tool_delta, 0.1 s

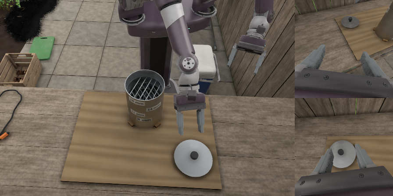R 152 637 324, 9 70 -71, -99 -1 -13, 58. L 394 620 600, -36 57 -74, -84 14 52, 94. Camera 826, 1 81 58, 100 -1 0

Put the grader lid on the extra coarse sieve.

R478487545504501496500 L500500500500500500500
